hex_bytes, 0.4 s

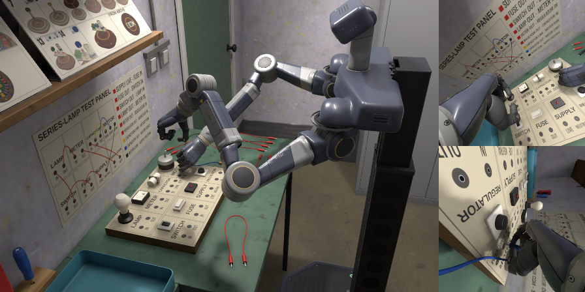R -196 822 1275, -69 69 20, -28 -1 -96, 0, tips 14 37 105, 18 57 109, 6 45 62, -10 43 56, -22 42 51. L -174 591 1069, 0 100 0, 95 0 -30, 10, tips 18 -30 106, 18 -65 107, 6 -43 75, -10 -40 66, -22 -39 60. Base. Camera 874, -2 50 87, 100 5 0

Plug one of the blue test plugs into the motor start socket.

77D7C676081181D7F8FFF7F77E98107F38188198008008008008008008008008008027FB802800800800E4D800800800800800800800800800800800800800800800800800800
